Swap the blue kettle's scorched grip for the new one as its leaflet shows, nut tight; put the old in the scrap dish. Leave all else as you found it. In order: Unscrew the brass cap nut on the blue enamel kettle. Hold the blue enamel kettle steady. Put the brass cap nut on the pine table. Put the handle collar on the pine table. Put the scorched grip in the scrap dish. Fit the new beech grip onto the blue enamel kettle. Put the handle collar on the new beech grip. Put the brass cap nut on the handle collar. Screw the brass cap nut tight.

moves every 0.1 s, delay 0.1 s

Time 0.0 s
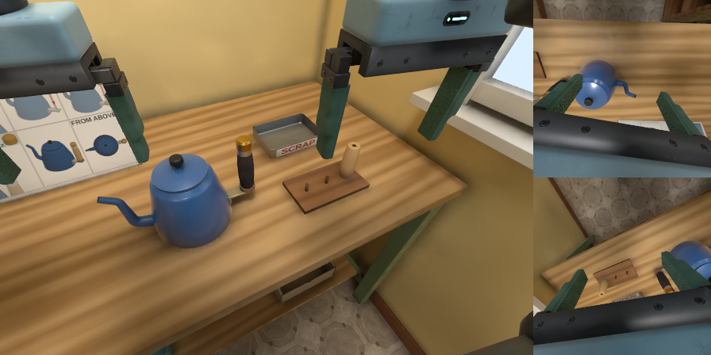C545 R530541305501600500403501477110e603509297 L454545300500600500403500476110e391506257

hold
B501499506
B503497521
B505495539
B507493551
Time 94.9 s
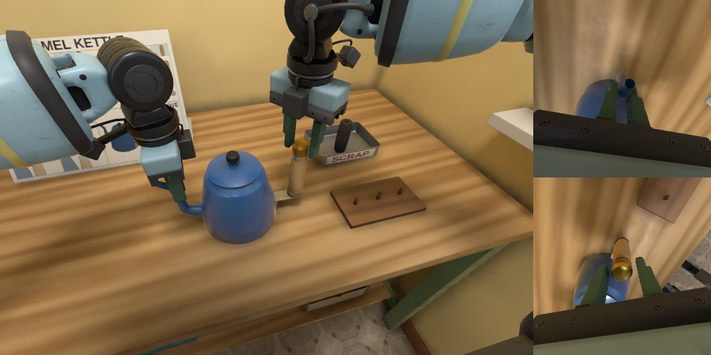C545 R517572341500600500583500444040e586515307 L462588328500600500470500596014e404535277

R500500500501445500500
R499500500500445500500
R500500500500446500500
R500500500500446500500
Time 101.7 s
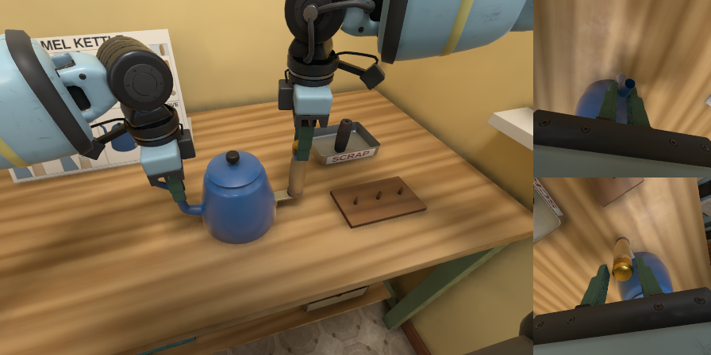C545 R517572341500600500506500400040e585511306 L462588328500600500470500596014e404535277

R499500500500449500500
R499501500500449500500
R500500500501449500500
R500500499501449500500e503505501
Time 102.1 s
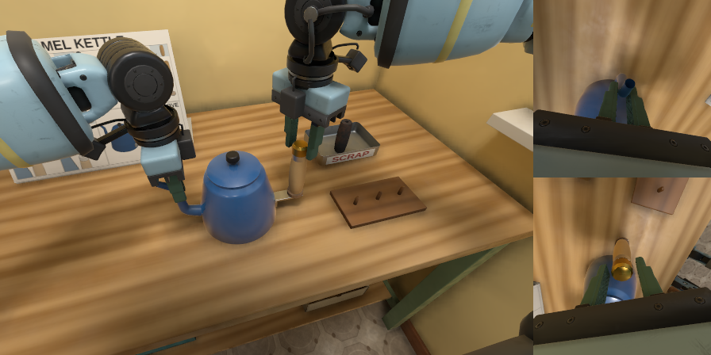C545 R517572341500600500573500432040e586515308 L462588328500600500470500596014e404535277

R500500499500448500500
R499500500500449500500
R499500500500449500500
R500500500501449500500e502505501
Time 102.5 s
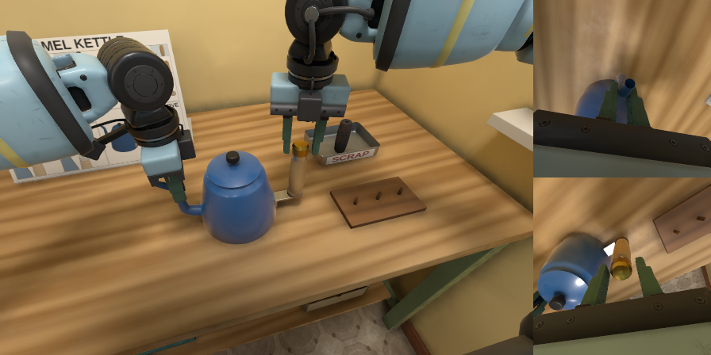C545 R517572341500600500600500501040e586518309 L462588328500600500470500596014e404535277

R500500500500449500500
R500500500500449500500
R500500500500448500500
R500500500501448500500e501504501
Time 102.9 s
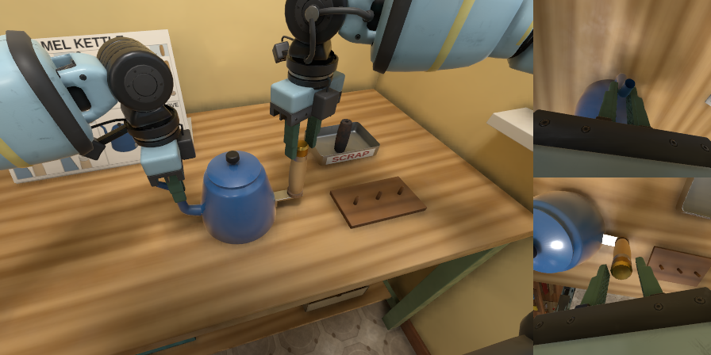C545 R517572341500600500571500570040e587521309 L462588328500600500470500596014e404535277

R499500500501449500500
R499500500500449500500
R500500500500449500500
R500500500500449500500e500504501
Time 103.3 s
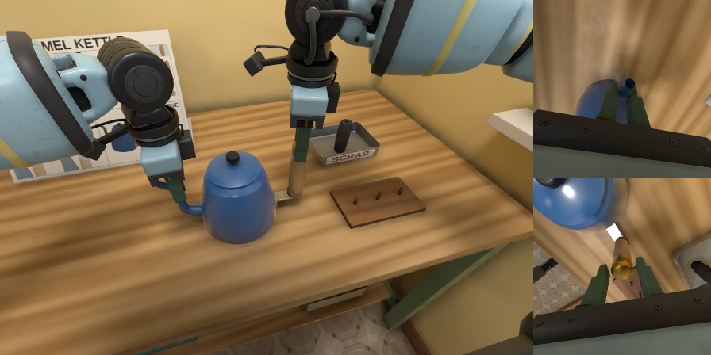C545 R517572341500600500503500600040e587524310 L462588328500600500470500596014e404535277

R500500499500449500500
R500500500500449500500
R500500500500449500500
R500500500500449500500e499503501
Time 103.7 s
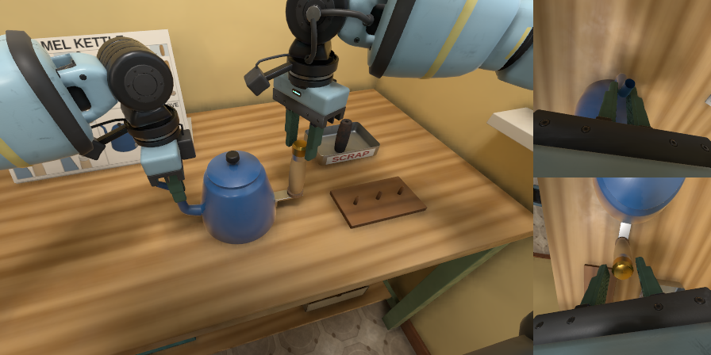C545 R517572341500600500433500574040e587526311 L462588328500600500470500596014e404535277

R500500500500452500500
R499500500501470500500
R499501500500489500500
R500500500
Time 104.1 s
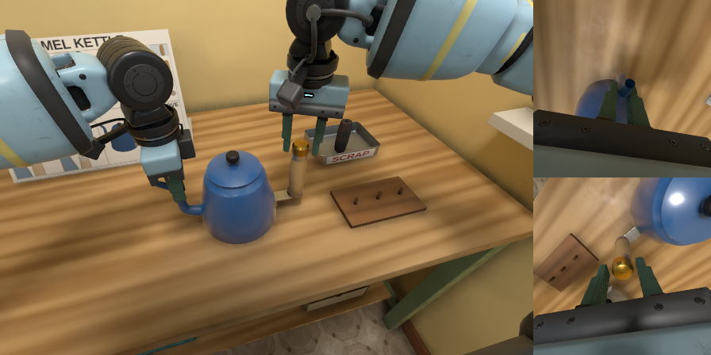C545 R517572341500600500402500520040e587527311 L462588328500600500470500596014e404535277

R500500500500500500460
hold
hold
hold
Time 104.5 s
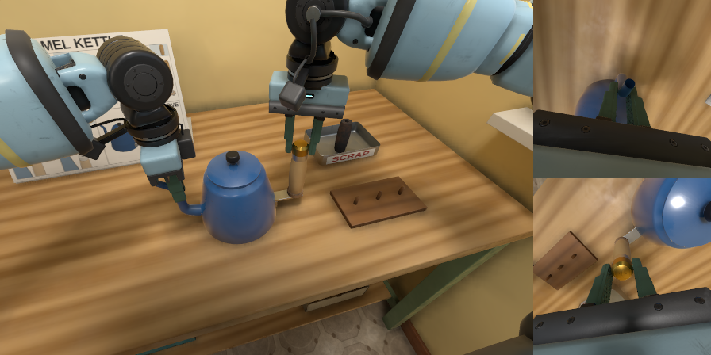C545 R517572341500600500402500518030e587528311 L462588328500600500470500596014e404535277

hold
hold
R500500500500521500500
R500500500500542500500
R500500500500549500500e501493498
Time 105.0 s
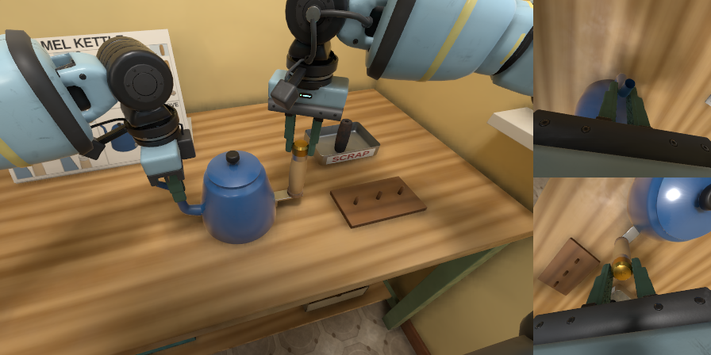C545 R517572341500600500408500538029e587527311 L462588328500600500470500596014e404535277

R500500500500550500500
R500500500499550500500
R501500500499550500500
R501500500499550500500e501493498
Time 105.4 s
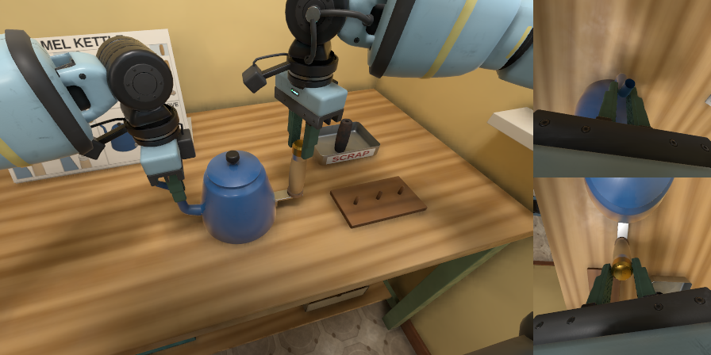C545 R517572341500600500457500590029e587525310 L462588328500600500470500596014e404535277

R501500500499550500500
R500500500499550500500
R500500500499550500500
R501500500499550500500e499492498
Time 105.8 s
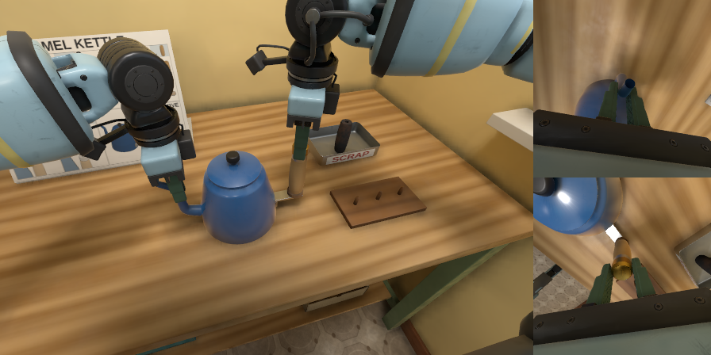C545 R517573341500600501530500595029e587523310 L462588328500600500470500595014e404535277

R501500500499550500500
R501500500499550500500
R501500500499549500500
R501500500499545500500
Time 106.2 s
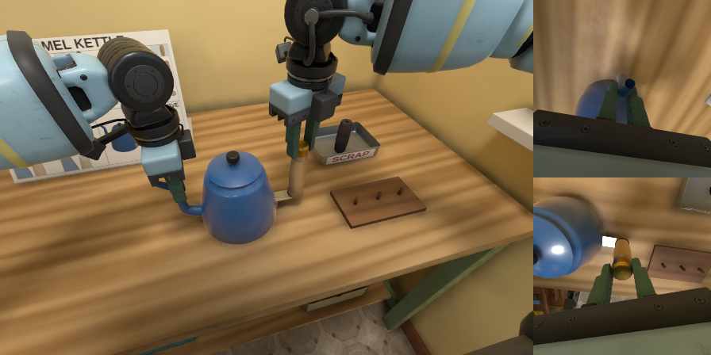C545 R517573341500600501587499550029e587520309 L462588328500600500470500595014e404535277

R501500500499541501500
R501500500499538501500e500494498
R501500500499537501500
R501499500499538500500
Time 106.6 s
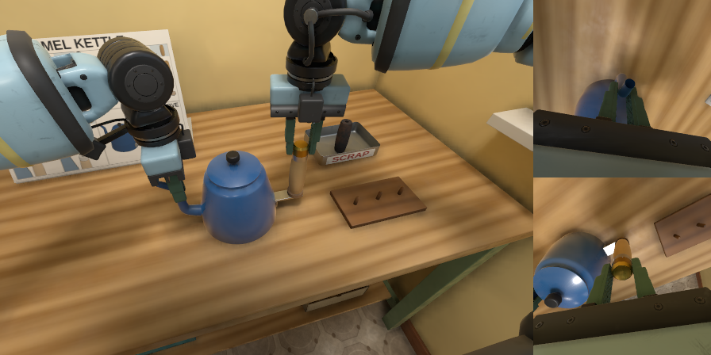C545 R517573341500600500600500492029e586518309 L462588328500600500470500596014e404535277

R501499501500536500500
R501499501500523500500
R500499500500509500500
hold
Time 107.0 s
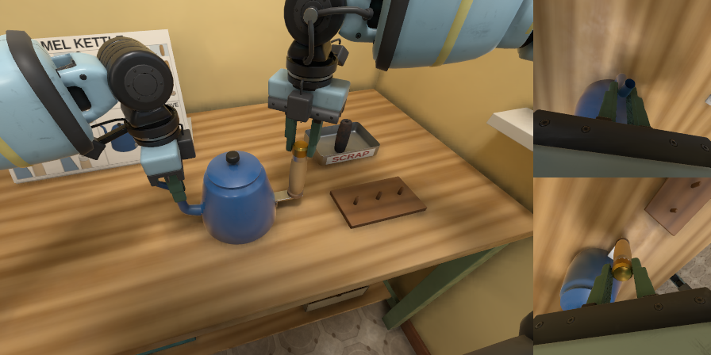C545 R517573341500600500589500454029e586516308 L462588328500600500471500596014e404535277

hold
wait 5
R500499499500511500500
R500499499500520500500e499494498
R500499500500524500500
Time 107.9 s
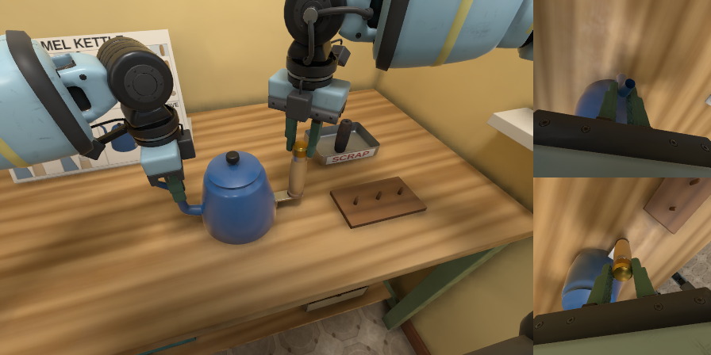C545 R517573341500600500586500449028e586516308 L462588328500600500471500596014e404535277

R499499500500524500500
R499499501500516500500
hold
hold
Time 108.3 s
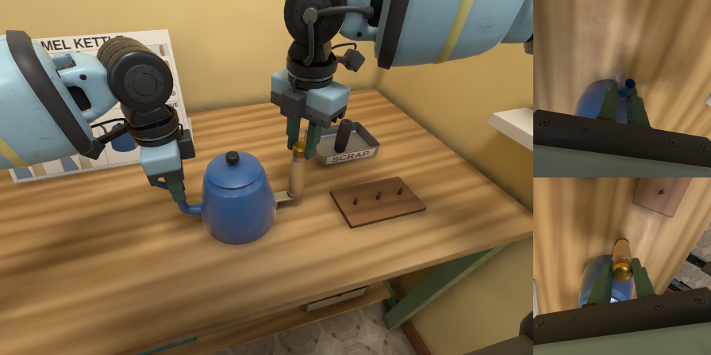C545 R517573341501600500569499428029e585515307 L462588328500600500471500596014e404535277

hold
R499499500500502501528 L500500499500500500536
hold
R500499500
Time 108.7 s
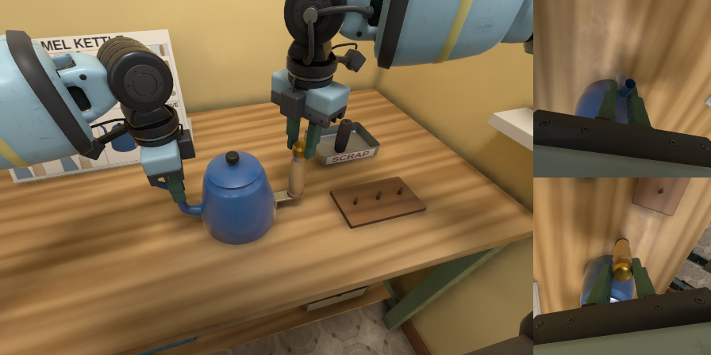C545 R517572341500600500568500427037e586515307 L462588328500600500470500596022e404535277

hold
hold
hold
R500496500 L500494501
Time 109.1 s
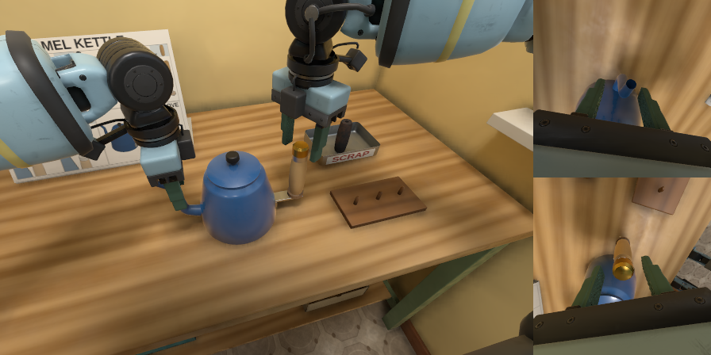C545 R517572341500600500567500426056e586514307 L462588328500600500470500596050e404535277

R500488500 L500484501
R501477499 L500471499
R505467497 L500460496
R509463494 L498455492
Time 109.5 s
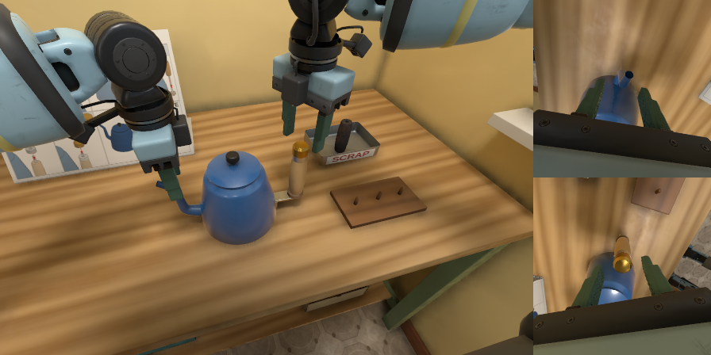C545 R517565340500600500567500426056e586512306 L462579328500600500470500595050e404532276

R515465492 L496456486e495475491
R516473491 L496463485
R513481493 L497473487500500500500
R508489496500500499500 L498485492
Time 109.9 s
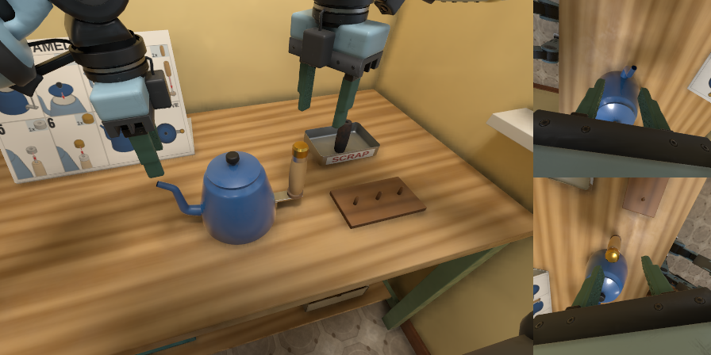C545 R523552337499600500567501426056e590507303 L460562323500600500470500596050e402523273

hold
L499499500
R500500500
hold
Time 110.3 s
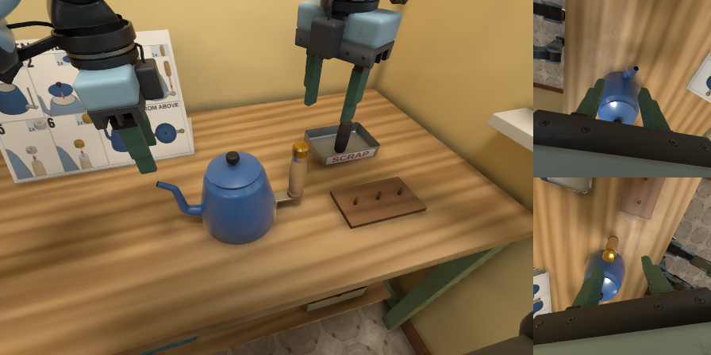C545 R524550336500600500567500426056e592506301 L460559321500600500470500595050e402521272

hold
hold
R500501500
hold
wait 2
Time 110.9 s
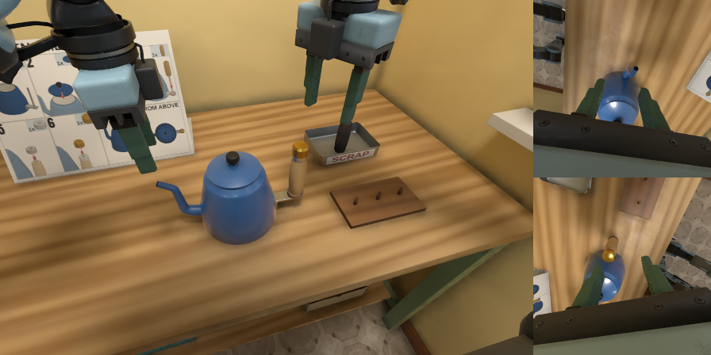C545 R524550336500600500567500426056e592506301 L460559321500600500470500595050e402521272

hold
hold
hold
hold
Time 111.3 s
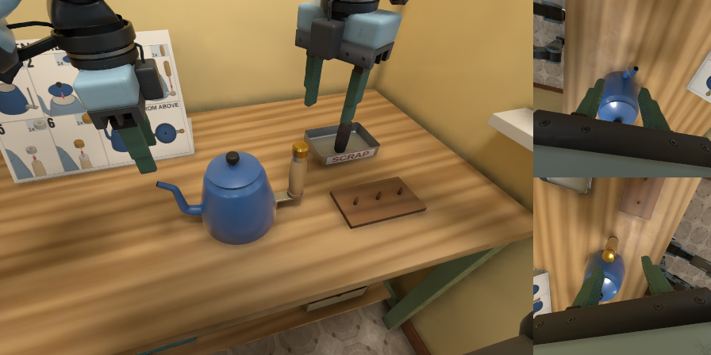C545 R525550336500600500567500426056e592506301 L460559321500600500470500595050e402521272

hold
hold
hold
hold
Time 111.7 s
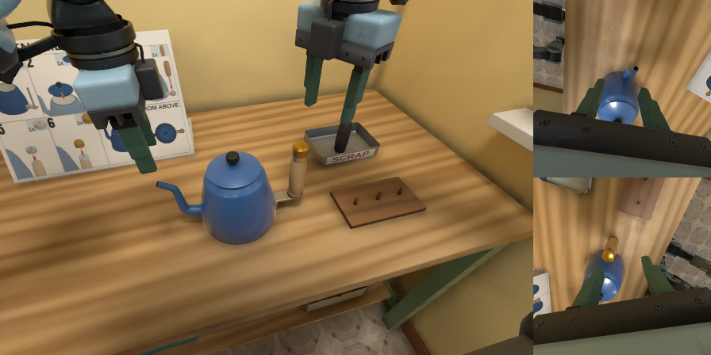C545 R525550336500600500567500426056e592506301 L460559321500600500470500595050e402521272

done
